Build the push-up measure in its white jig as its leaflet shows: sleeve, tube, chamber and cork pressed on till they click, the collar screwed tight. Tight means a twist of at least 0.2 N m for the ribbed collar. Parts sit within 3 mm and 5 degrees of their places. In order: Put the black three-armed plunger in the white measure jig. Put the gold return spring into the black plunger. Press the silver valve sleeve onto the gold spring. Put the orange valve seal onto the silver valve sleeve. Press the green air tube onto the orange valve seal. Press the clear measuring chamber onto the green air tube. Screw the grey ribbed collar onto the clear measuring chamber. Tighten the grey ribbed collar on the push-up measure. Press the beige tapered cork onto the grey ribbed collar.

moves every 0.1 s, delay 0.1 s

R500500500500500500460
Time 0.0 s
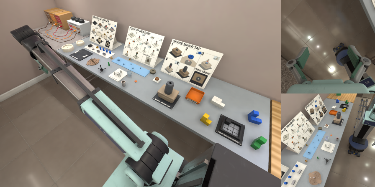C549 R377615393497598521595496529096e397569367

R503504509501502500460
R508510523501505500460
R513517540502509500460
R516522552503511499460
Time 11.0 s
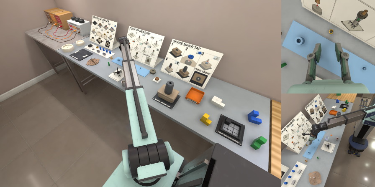C549 R469669525504589545599500490037e472620477

R508520521
hold
hold
hold
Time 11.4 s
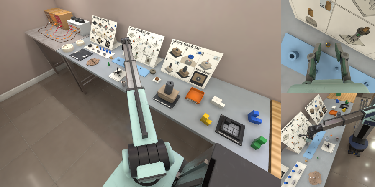C549 R472675532505589545599500489037e473625482

hold
R500509502500501500500
R499518504
R500523505500501499500
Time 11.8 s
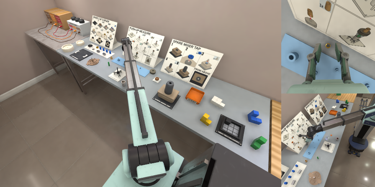C549 R472677533505589545599500488037e473627482

R500523505
R500516503
hold
hold
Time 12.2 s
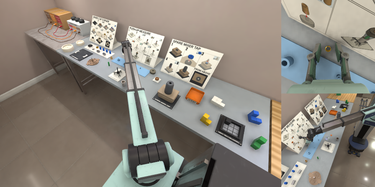C549 R472683534506589545599499488037e473632483

hold
hold
R500500500500500500472
hold
hold
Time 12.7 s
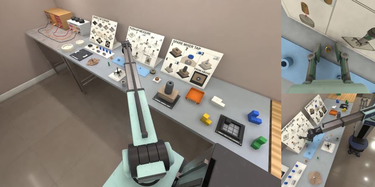C549 R472683534506589545599499488020e473632483

hold
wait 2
R500496500
R500489500
R499481496
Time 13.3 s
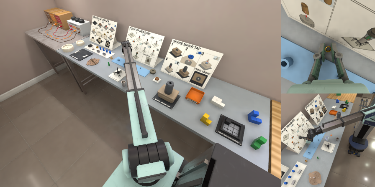C549 R472682534506589545599499488014e473631483

R496474490
R492471478500499500500
R487472464500498500500
R483475452500497500500
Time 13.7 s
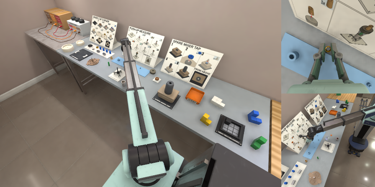C549 R470674528506589545599499489014e471624478

R480477444500496500500
R478479439500496500500
R477481437500496500500
R477480437500496500500
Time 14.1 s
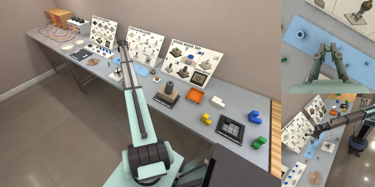C549 R463667510504589546600499493014e466618460

R477480438500496500500
R477481438500496501500
R477481437499496500500
R478482439499496500500
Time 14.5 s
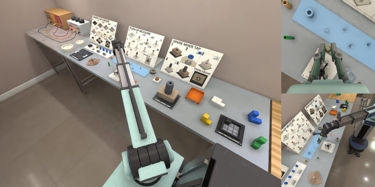C549 R456661491502589546600500497014e462613441

R479483442500496500500
R482490450
R485497460500498500500
R490502472
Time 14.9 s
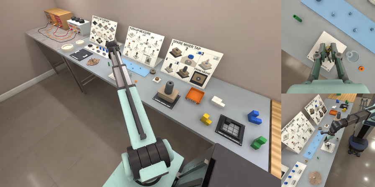C549 R450657474500589546600499500014e458609424

R494504484
hold
hold
hold
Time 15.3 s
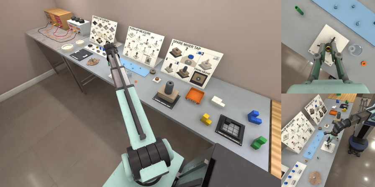C549 R449658470500589546600499501014e457610421

hold
R500503500500499501500
R500507500
R500512500
R500517500499500501500
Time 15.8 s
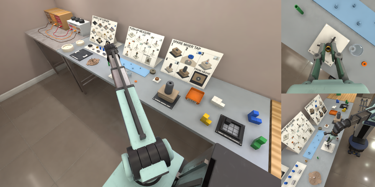C549 R449659470499589546600500502014e457612421

R500521500
R500525500498500501500
R500525500
R500523500
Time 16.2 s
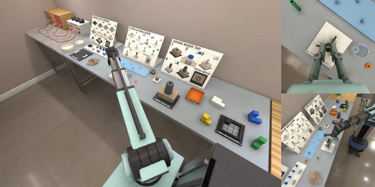C549 R448666470498589545600501502014e458617421

R500519500
R500514499
R500508499
R500504500
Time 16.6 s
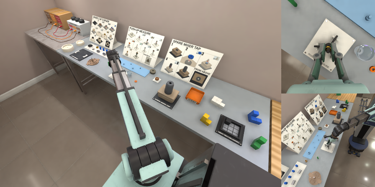C549 R449671470498590544600501502014e458621421

R500502500
hold
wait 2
R500500500500500500516
hold
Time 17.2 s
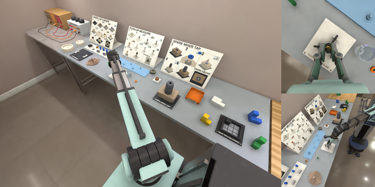C549 R449672470498590544600501502014e458622421

hold
hold
hold
hold
R500493500
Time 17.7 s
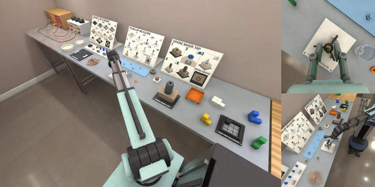C549 R449672470498590544600501502030e458622421

R500481500
R500469500
R500462500
R500467500
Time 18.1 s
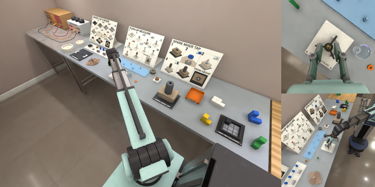C549 R449665470498590544600501502031e458615421

R500478500
hold
hold
hold
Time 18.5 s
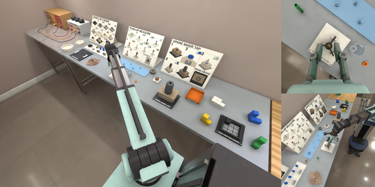C549 R449659470498590544600501502030e458611421

hold
hold
R506501486499500500525
R512503471498500499500
R519505455497500499500
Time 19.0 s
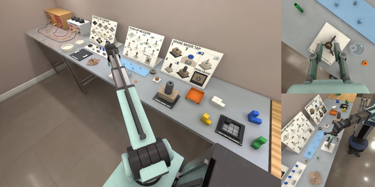C549 R450659467498590544600501502040e459611419

R523506446497501499500
R525507441496501500500
R526508439496501500500
R525510441496500499500
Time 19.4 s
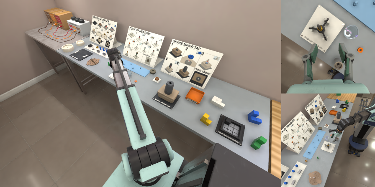C549 R457661450499591541600500501056e466612403

R523514446496500499500
R518520459
R513524473
R508519486498500500500
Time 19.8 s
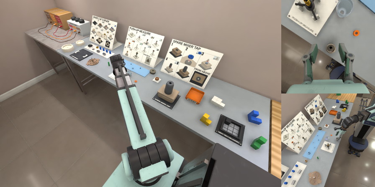C549 R463667435500593538600500501055e471616390

R504512494
hold
hold
hold
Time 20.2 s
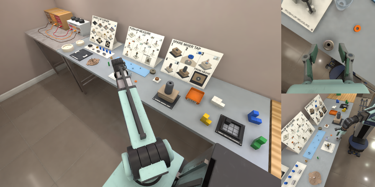C549 R464670434500593536600500501055e472618389

hold
R501509502
R501519503
R501525504
R500524504
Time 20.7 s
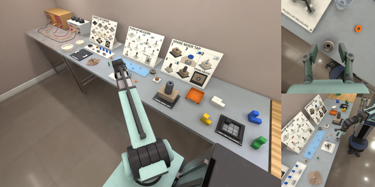C549 R465674435500593536600500501055e472622390

R500516503
hold
hold
hold
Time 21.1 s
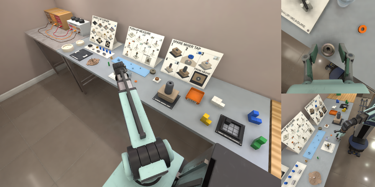C549 R465678435500593536600500501056e472625391

hold
R500500500500500500461
hold
hold
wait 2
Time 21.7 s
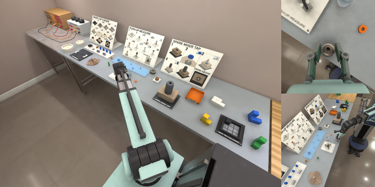C549 R465678435500593536600500501032e472625391

hold
R500496500
R500488501
R498478505
R494470512
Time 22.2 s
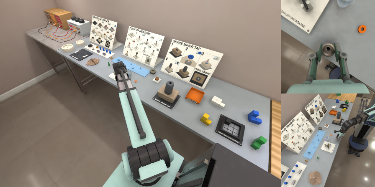C549 R465676435500593537600500501032e472623391

R489465523
R482463537
R478463549
R474464556500499500500
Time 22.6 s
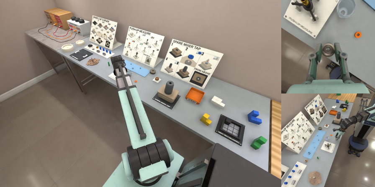C549 R461665443500593536600500501032e468614401

R473466558
R474468556
R476475550
R480485542
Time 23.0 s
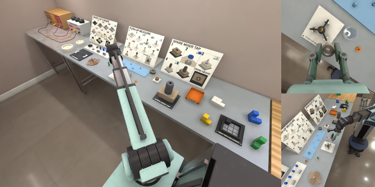C549 R453655461500593536600500502032e460605419

R486494530
R492499518
hold
hold
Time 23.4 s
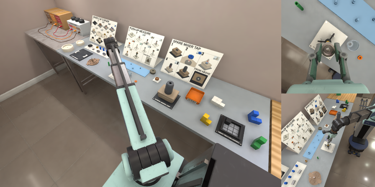C549 R449652470500593536600500502032e457603426

hold
hold
R500503500
R500506501
R500511501
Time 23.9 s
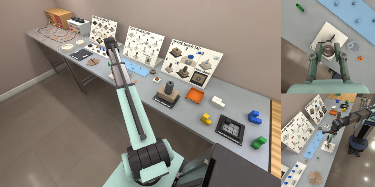C549 R449653470499593536600500502032e457604426

R500514501
R500517501
R500520500
R500522500
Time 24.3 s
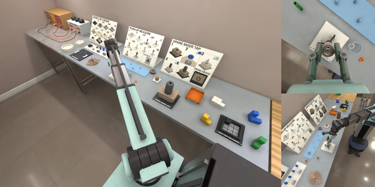C549 R449657471499593536600500502032e457608426

R500523500
R500523500
R500522500
R501520500
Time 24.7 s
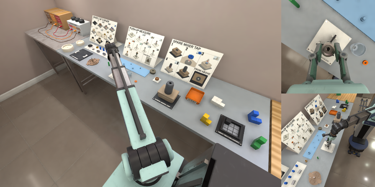C549 R449664471500593537600500502032e457614426

R500520501
R500513500
R500512499
R500513500
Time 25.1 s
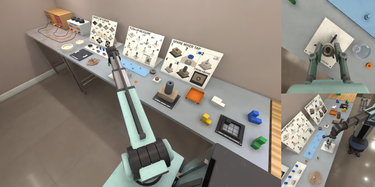C549 R449669471499593537600500502032e457618426

R500515500
R500515500
R500514501498500499500
R500513501
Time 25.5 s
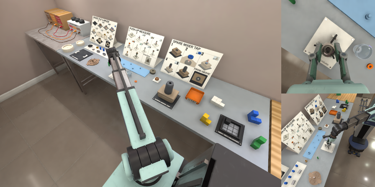C549 R448670471499593538600500502033e457619427

hold
hold
R500504501
R500499501
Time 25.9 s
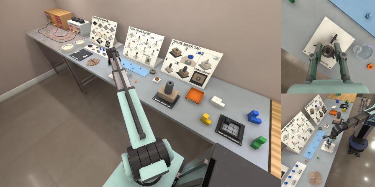C549 R448670471500593537600499502032e457619427

R500498501
hold
hold
R500498500
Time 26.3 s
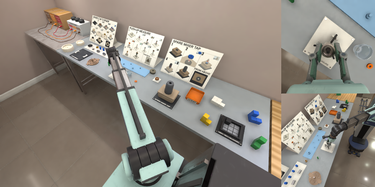C549 R449670471500593536600499502032e457618427

hold
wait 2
R500500500500500500517
hold
hold
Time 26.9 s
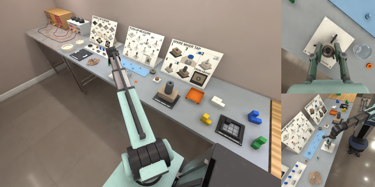C549 R449670471500593536600499502032e457618427

hold
hold
hold
R500498500
R500490500
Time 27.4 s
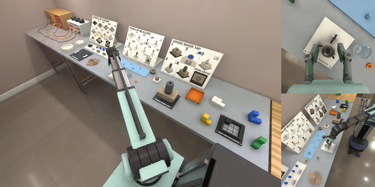C549 R449670471500593536600499502049e457618427

R500480500
R500473500
R500470500
R500477500
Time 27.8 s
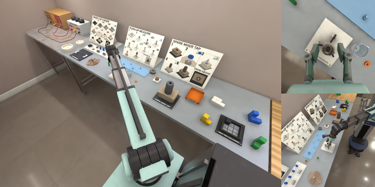C549 R449664471500593536600499502049e457612427

hold
hold
hold
hold
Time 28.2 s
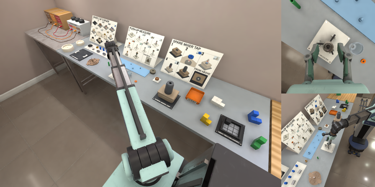C549 R449660471500593536600499502049e457609427

hold
R513499492499502500496
R526499485498505501500
R541501477497507501500
R549505472497509501500
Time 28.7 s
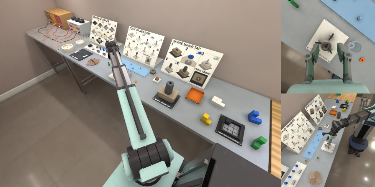C549 R453659468501594535600500499045e462609424

R554510470496509501500
R555515468496510501500
R556518469496510500500
R555520469496510500500
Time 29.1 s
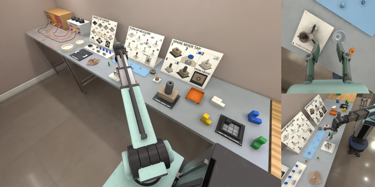C549 R469662459503595531599501489045e476612416

R552522471496510500500
R547524475496509500500
R536527482497508500500
R524528489
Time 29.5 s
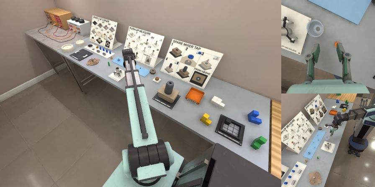C549 R485669450505596527598500479045e487617410

R514521494
R506513497
R502505499500501500500
hold
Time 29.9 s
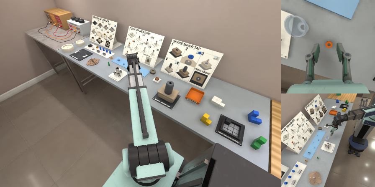C549 R490676448506596526597500476045e490622409

hold
hold
R501509501
R501518501499500499500
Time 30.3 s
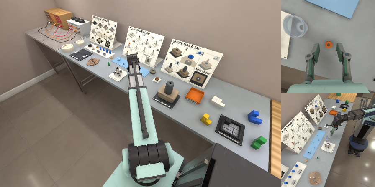C549 R490676448506596526597500475045e490622409

R502523502
R501522502
R501515502
hold
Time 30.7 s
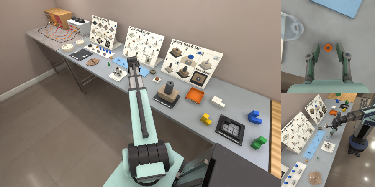C549 R491683449507597525597499475045e490628410

hold
R500501500
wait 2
R500500500500500500471
hold
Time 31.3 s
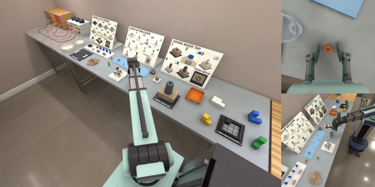C549 R491684449507597525597499475045e490628410

hold
hold
hold
hold
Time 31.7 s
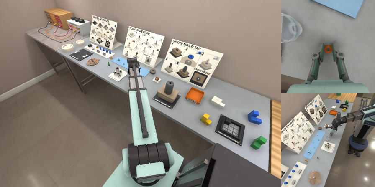C549 R491684449507597525597499475020e490628410

R500496500
R500489500
R496480502
R489472505500499500500
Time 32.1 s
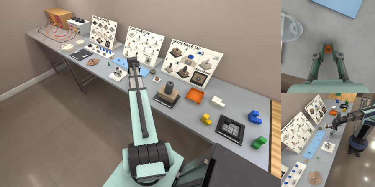C549 R490681449507597525597499475020e490626410

R478468512500498500500
R465467519500496500500
R455469525500495500500
R447470529500495500500
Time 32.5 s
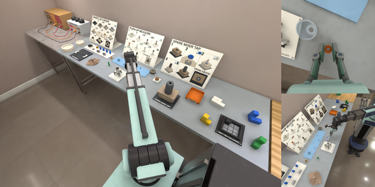C549 R482671454506597525598499478020e482618415

R443471531500495500500
R442472532500495500500
R443473531500494501500
R445475529500495501500
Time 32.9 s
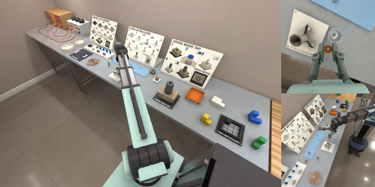C549 R464662463505597525599499484020e468610425

R452481526500495501500
R461491521
R472499515
hold
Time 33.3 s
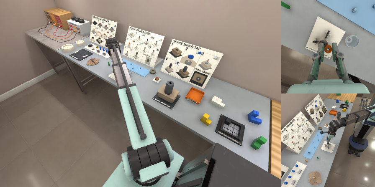C549 R451658471504597525599499488020e456606433

hold
hold
R499500500
hold
hold
